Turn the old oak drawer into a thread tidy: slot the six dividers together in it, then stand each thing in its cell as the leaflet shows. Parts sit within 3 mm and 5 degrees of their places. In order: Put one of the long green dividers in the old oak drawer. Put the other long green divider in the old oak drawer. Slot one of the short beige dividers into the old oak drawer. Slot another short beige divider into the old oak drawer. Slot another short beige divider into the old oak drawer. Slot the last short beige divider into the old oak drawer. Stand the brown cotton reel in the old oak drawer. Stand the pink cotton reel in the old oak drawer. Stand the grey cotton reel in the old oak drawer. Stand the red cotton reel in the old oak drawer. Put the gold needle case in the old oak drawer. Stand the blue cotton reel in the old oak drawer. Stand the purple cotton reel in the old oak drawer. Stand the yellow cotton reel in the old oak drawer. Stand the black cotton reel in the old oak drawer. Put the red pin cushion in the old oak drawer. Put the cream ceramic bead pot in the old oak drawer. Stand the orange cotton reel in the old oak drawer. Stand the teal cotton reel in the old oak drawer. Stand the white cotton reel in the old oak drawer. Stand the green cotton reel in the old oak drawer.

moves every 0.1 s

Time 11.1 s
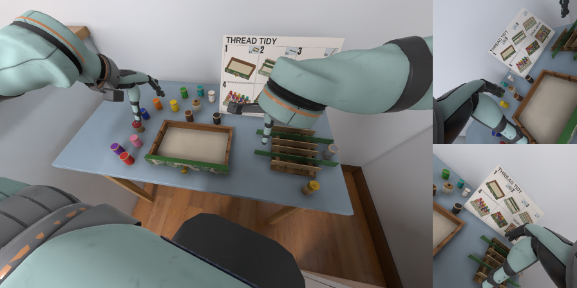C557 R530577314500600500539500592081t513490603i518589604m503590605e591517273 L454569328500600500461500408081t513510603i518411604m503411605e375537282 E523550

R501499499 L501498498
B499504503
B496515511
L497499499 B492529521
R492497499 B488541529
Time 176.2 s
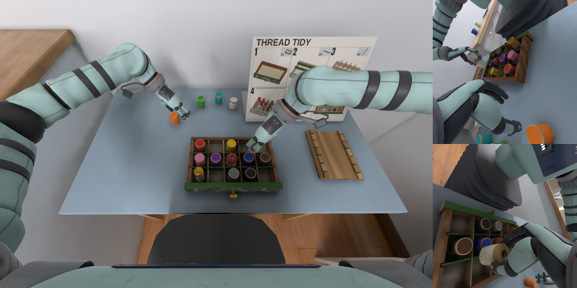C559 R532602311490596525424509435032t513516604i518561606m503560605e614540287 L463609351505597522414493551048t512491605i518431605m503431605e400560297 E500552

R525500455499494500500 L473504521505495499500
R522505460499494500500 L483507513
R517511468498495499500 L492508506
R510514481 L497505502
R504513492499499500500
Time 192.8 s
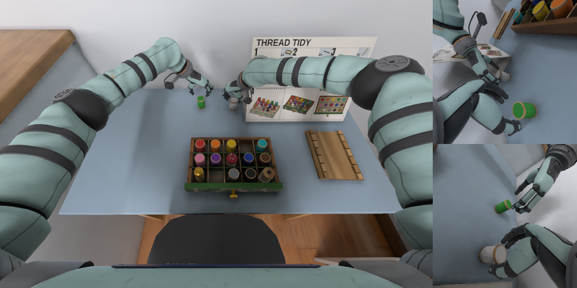C559 R519620378519597517414508551041t512512604i518566605m504565605e575547309 L483613380491597524400492498047t513490604i518431606m503431605e429562308 E500552

Rt500505500i500495500m500495500
R500500498t500504500i500495500m500496500
Rt500504500i500494500m500495500
Rt500504500m500495500
Rt500499500i499500500m500495500
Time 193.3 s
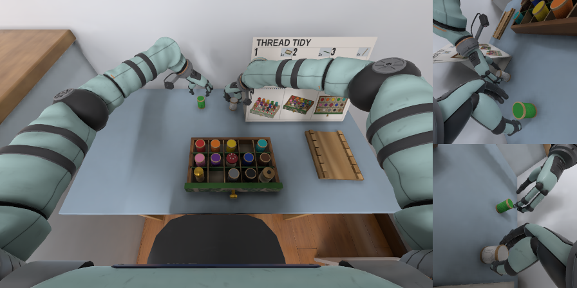C559 R519621378519597517414508551031t513516605i518560606m504559605e575547309 L483613380491597524400492498047t513490604i518431606m503431605e429562308 E500552

Rt500502500i499498500m500500499
Rt501507499i500495499m500500499
R500497498t501511498i500494498m500499499
R500490498t501509499i500495499
R500480499m500497500e499490501
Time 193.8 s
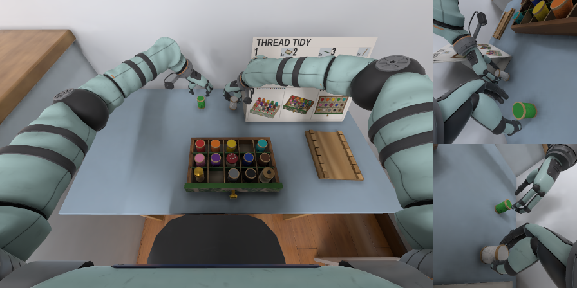C559 R519619378519597517414508551029t513518605i518559605m503559605e575546309 L483613380491597524400492498047t513490604i518431606m503431605e429562308 E500552

R500468498t500506499m500498500e501481500
R499459495500499500500
R495463487500495500500
R492472478500490499500t501507499m500497499
R488483469500486500500t501508498
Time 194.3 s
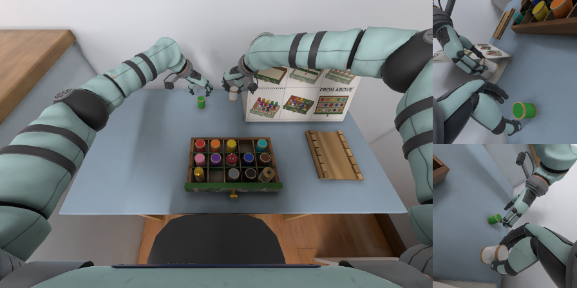C559 R516602372518596520410508542029t513517605i518559605m503559605e580535307 L483613380491597524400492498047t513490604i518431606m503431605e429562308 E500552

R485493463499483500500t501509498i500494498
R484498460499481500500
R484499459499481500500i500494499e508500497
R486499457499481500500
R487499456499481500500
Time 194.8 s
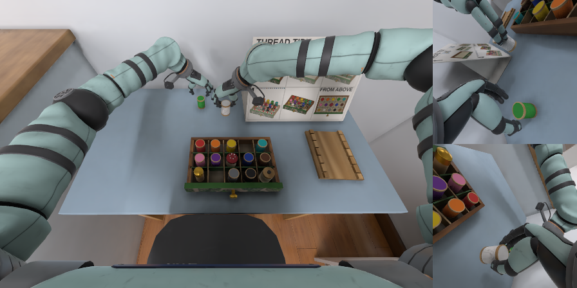C559 R508601350510596525401508508029t513518604i518559605m503559605e586533305 L483613380491597524400492498047t513490604i518431606m503431605e429562308 E500552

R489499457500481500500
R491500458499481500500
R493500458499481500500
R494499457499481500500e505503498
R495499457499481500500e505502498
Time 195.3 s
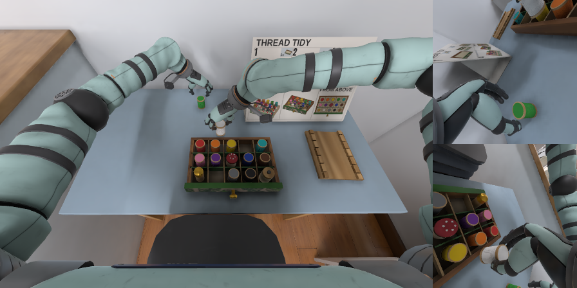C559 R503601328501596527404508473029t513518604i518559606m503559605e590534303 L483613381491597524400492498047t513490604i518431606m503431605e429563308 E500552

R496499456499481500500e503504499
R496500456499481500500e502506500
R497500456499481500500e500507501
R497500457499481500500e500506501
R497501459499482500500e497506502
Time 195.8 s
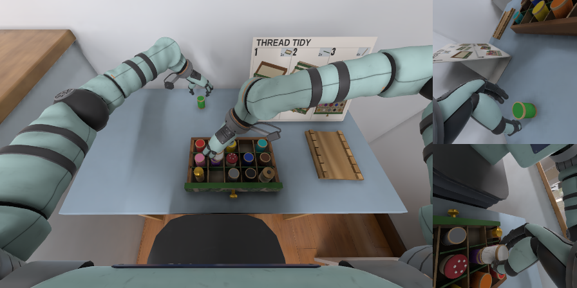C559 R501602305492596525420508441029t513518604i518559606m503559605e591536303 L483613381491597524400492498047t513490604i518431606m503431605e429563308 E500552

R497507464500484500500e493509504
R497514471500488500500t501507499i499495499
R498516483499493500500t501506500
R500514493
R500509497t500506499i500496499m500498500
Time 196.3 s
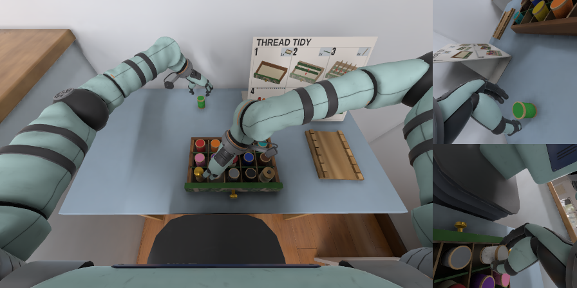C559 R500609294488597523430508429029t513517605i518559605m503558605e589541305 L483613380491597524400492498047t513490604i518431606m503431605e429562308 E500552

hold
hold
hold
hold
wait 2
R500499500
